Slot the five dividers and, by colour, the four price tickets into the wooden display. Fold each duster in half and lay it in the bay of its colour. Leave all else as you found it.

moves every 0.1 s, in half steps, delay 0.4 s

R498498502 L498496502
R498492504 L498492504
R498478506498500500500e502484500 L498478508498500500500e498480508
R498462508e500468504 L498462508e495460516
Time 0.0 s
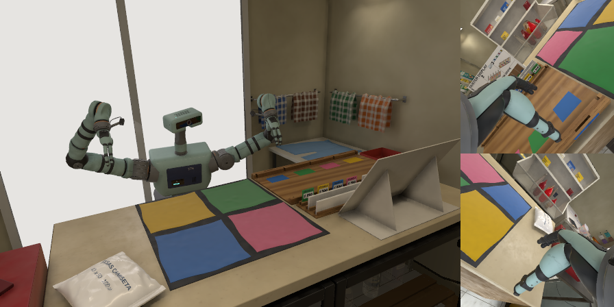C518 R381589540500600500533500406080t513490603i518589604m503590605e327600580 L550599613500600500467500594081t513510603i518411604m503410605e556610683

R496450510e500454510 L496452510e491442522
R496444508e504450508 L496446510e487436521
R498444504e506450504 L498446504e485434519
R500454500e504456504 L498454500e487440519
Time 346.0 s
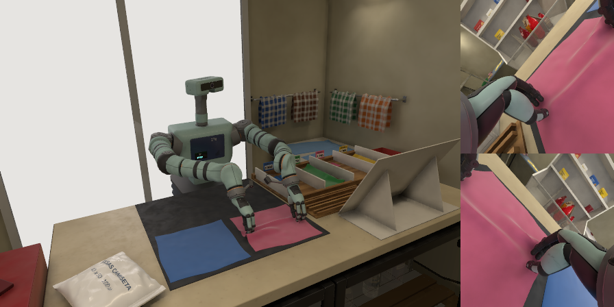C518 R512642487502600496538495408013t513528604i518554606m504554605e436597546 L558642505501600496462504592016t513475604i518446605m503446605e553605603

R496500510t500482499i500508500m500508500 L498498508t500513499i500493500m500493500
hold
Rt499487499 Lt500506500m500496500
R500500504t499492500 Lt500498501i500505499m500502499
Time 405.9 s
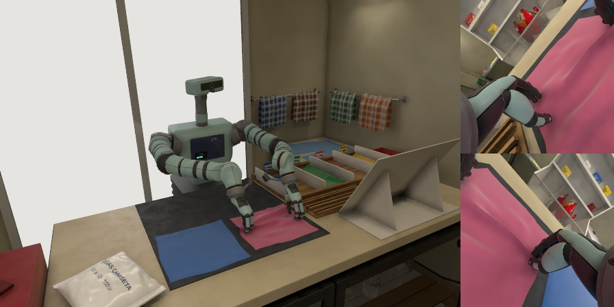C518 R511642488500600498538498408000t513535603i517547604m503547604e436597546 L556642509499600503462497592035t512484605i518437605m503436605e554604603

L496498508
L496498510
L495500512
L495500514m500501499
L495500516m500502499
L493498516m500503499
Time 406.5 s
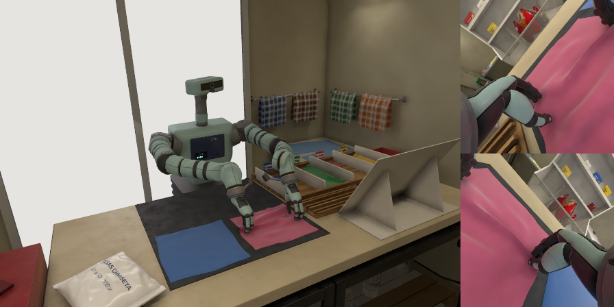C518 R511642488500600498538498408000t513535603i517547604m503547604e436597546 L556642509499600504462496592035t512485605i518437605m504436605e555604603

L493498514m500502500
L495498512i500503500m500500501
L497498512e504496502
L498498510i500503499
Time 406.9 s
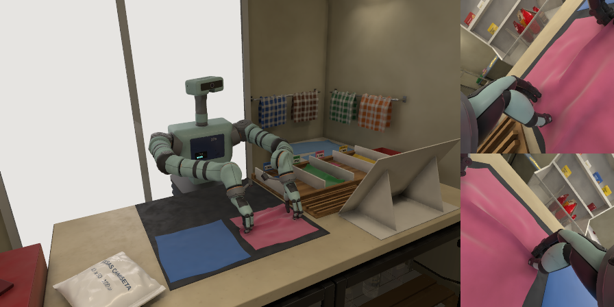C518 R511642488500600498538498408000t513535603i517547604m503547604e436597546 L555642511499600503462496592036t512485605i518435606m504436605e557605605

L498500510i500503500
L498500508i500501500
Li500499500m499503499
Lm499504499
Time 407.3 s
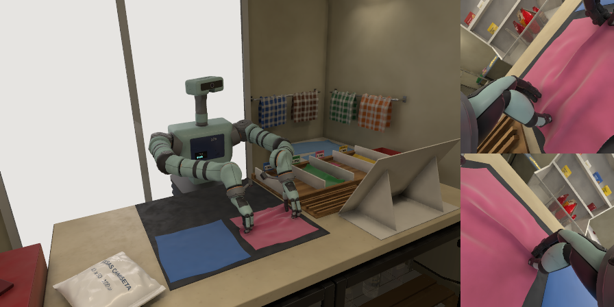C518 R511642488500600498538498408000t513535603i517547604m503547604e436597546 L554642513499600504462496592036t512485605i518436606m504436606e559605606

Lm499505499
hold
Lm500504500
hold
L500496502m501503500
L500488502498500500500
L498480502496500498500m501500500
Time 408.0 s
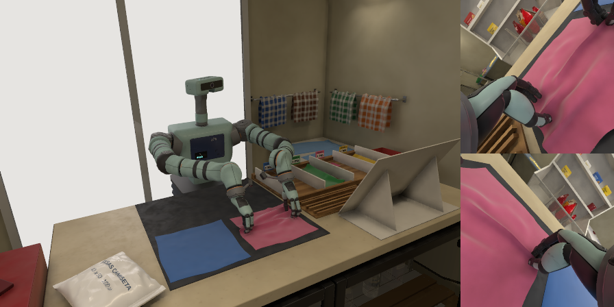C518 R511642488500600498538498408000t513535603i517547604m503547604e436597546 L554642514499600504462496592035t512485605i518437605m503437605e560605607

L500476500494500498500m500498500
L502478498492500498500
L504484494490500496500m500498500
L504490490492500496500
L504498490492500498500
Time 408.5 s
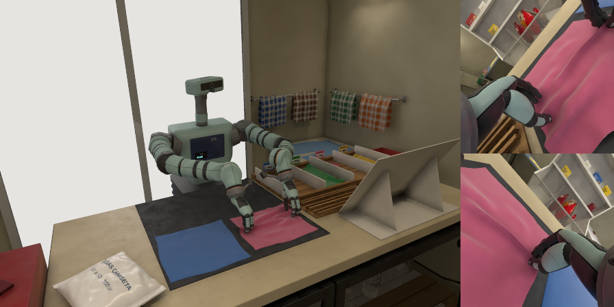C518 R511642488500600498538498408000t513535603i517547604m503547604e436597546 L554640514499600502462497592034t512485605i518437605m504440605e560604607

L502504494492500498500
L500508498
L500512500498500498500
L500514502
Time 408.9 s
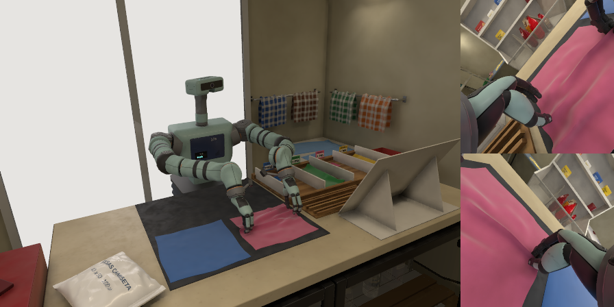C518 R511642488500600498538498408000t513535603i517547604m503547604e436597546 L555637511502600497462504592035t512485605i518437605m504437605e561604607

L498514504
L498508504
hold
hold
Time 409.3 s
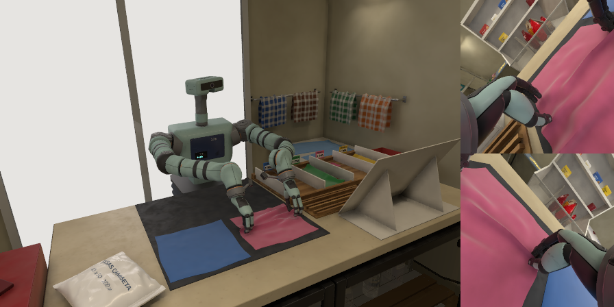C518 R511642488500600498538498408000t513535603i517547604m503547604e436597546 L556639510503600493462508592035t512485605i518437605m504437605e561605607

L500500502502500502500
L498500502506500504500
L498500504508500502500
L498500504508500502500t501501499
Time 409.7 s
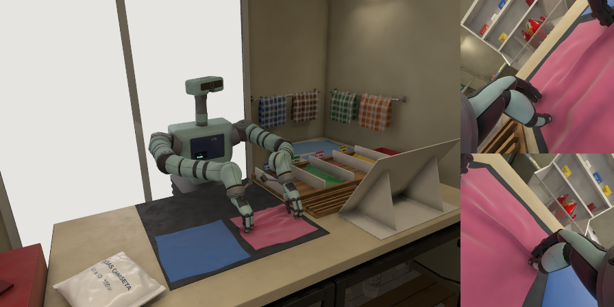C518 R511642488500600498538498408000t513535603i517547604m503547604e436597546 L555641510504600493462508592035t512484605i518437605m504437605e561606608

L498500504506500502500
L500498504506500502500t501502500
Lt501502500
hold
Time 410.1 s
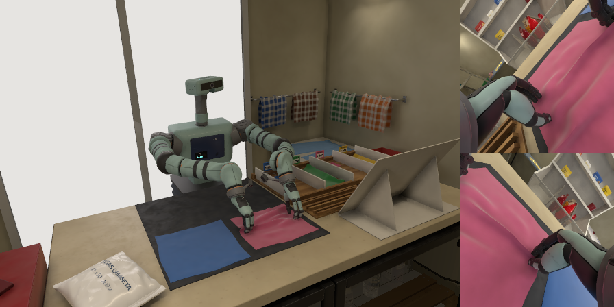C518 R511642488500600498538498408000t513535603i517547604m503547604e436597546 L555642510502600497462504593034t512483605i518437605m504437605e559606607

hold
L498498504498500500500t500499500
L498498504496500498500t500498500i500502500m500503500
Lt500496500i500505500m500505500
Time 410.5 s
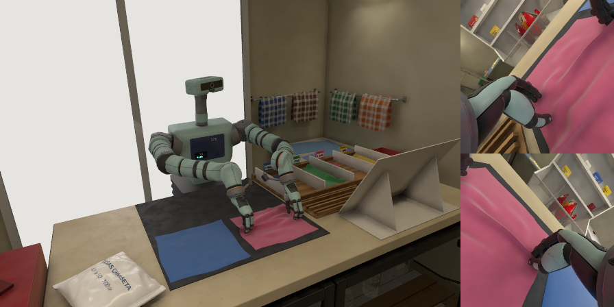C518 R511642488500600498538498408000t513535603i517547604m503547604e436597546 L555642510500600501462499593036t513485604i518437605m504436605e558605605

Lt499496500
Li500504500m500505500
Lt500497500i500504500m500505500
Lt500497500i500504500m500505500
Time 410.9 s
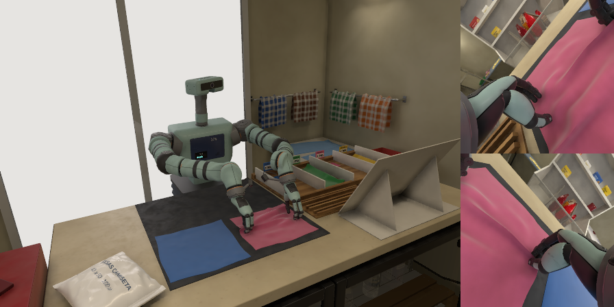C518 R511642488500600498538498408000t513535603i517547604m503547604e436597546 L555642510501600500462501593035t513485604i518437605m504437605e558605606

Lt500496500i500505500m500505500
Li500505500m500505500
Lt500496500i500505500m500505500
Lt500496500i500505500m500505500
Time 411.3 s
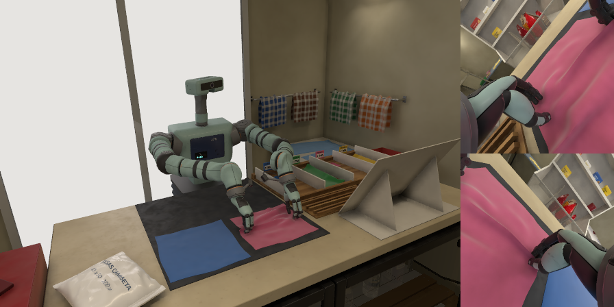C518 R511642488500600498538498408000t513535603i517547604m503547604e436597546 L555642510501600499462501593027t513482604i518442605m504443605e559605606

Lt500496500i500506500m500505500
Lt500496500i500506500m500506500
Lt500496500i500507499m500506499
Lt500496500i500507499m500506499
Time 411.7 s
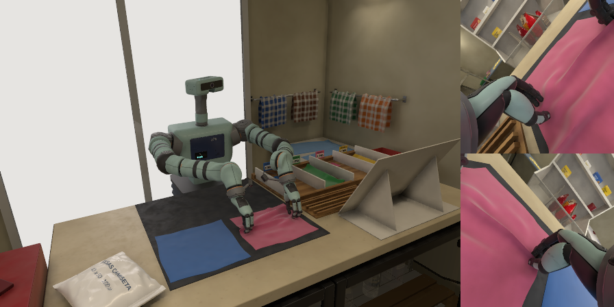C518 R511642488500600498538498408000t513535603i517547604m503547604e436597546 L555642510501600499462501593018t513479604i518447605m504448605e558605606

Lt500495500i500507499m500506499
Lt500494500i500505499m500505500
L500500504t500494500i500502499m500506500
Lt500494500
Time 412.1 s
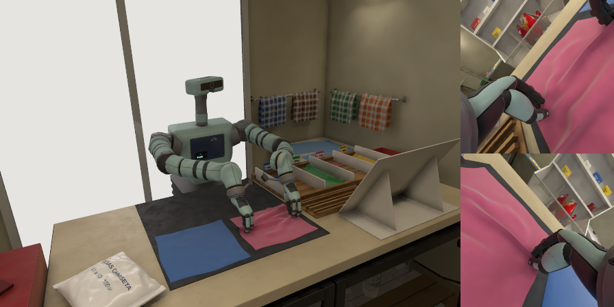C518 R511642488500600498538498408000t513535603i517547604m503547604e436597546 L555642510501600499462501593009t513474604i518453606m504453606e558605606

Lt500494500m500500499
Lt500494500
Lt500494499
Lt500494499i500501500m500501500
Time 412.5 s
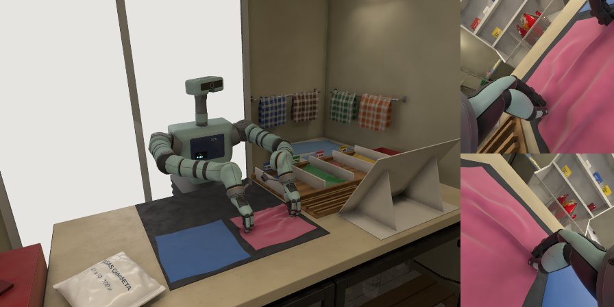C518 R511642488500600498538498408000t513535603i517547604m503547604e436597546 L555642510501600499462501593000t513470605i518458605m504458606e558605606

Lt501488495i499508497m500505498
Lt502479490i498514494m500508496
L500498502498500500500t504471483i498520490m501511494
L500490504496500500500t505468479i498523487m502511493
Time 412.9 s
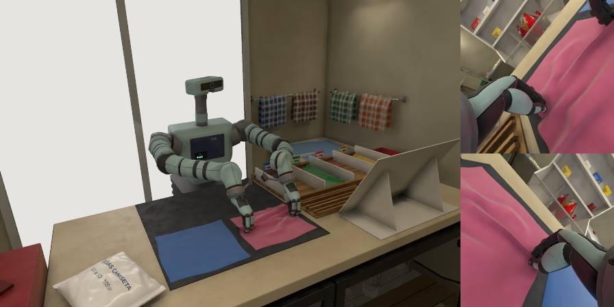C518 R511642488500600498538498408000t513535603i517547604m503547604e436597546 L555642510501600499462501593000t513465605i518455606m504458605e558605606

L500482504494500498500i500524487m502510494
L502478496492500498500t505480488i499515492m501505496
L505478488490500496500t502503499i500496499m501493500
L507482482488500495500t502518502i500486501m501489500
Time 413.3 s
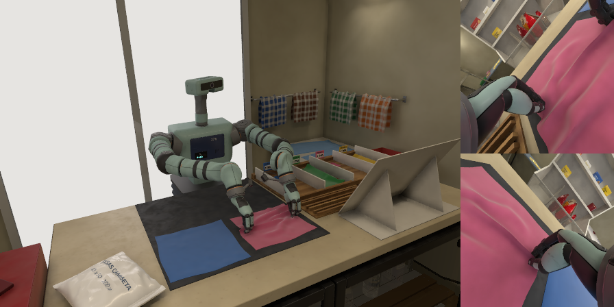C518 R511642488500600498538498408000t513535603i517547604m503547604e436597546 L555642510501600499462501593000t511460603i516456605m503461604e559605606

L509488478490500496500t502519503i500487501m501485502
L509496480492500498500m500489502
L507502484494498498500t500508501m500493501
L504508490
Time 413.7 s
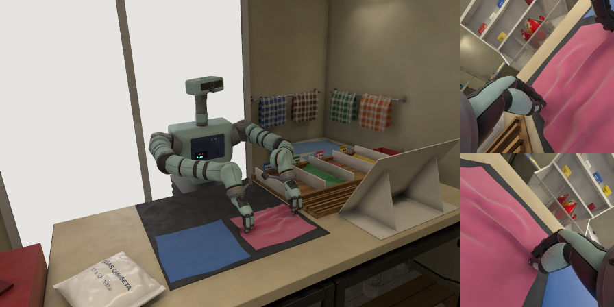C518 R511642488500600498538498408000t513535603i517547604m503547604e436597546 L556638509503600493462507592000t511458602i518457604m502460604e559605606

L502510496
L502512500
L500514504
L498508504
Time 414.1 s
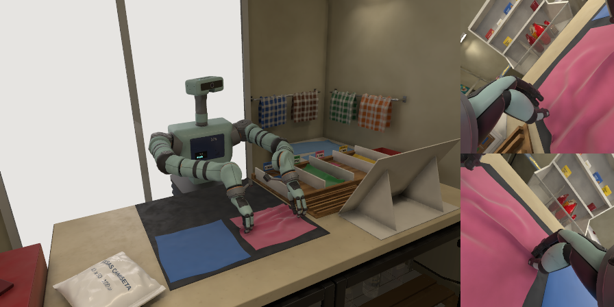C518 R511642488500600498538498408000t513535603i517547604m503547604e436597546 L559638503505599488462513592018t513476605i518445605m503446605e556604604

hold
hold
hold
L498500506t500501500
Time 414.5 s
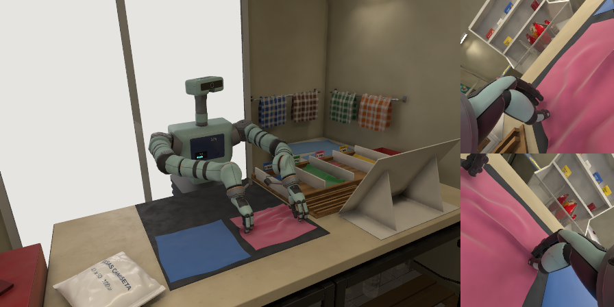C518 R511642488500600498538498408000t513535603i517547604m503547604e436597546 L559641502506599487462514591019t513477604i518445605m503444605e555606604

L498500508
L496500508
L496498510t500503501
L495498512t500504501
L495498514t500505501
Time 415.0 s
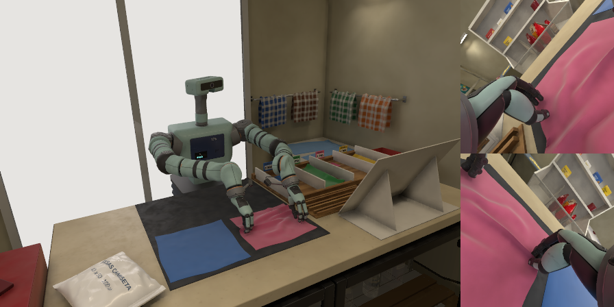C518 R511642488500600498538498408000t513535603i517547604m503547604e436597546 L559641503506599487462514591019t513476604i518445605m503444605e555606604

L495498514t500505501
L495498514
L495498514t500506502
L495498514
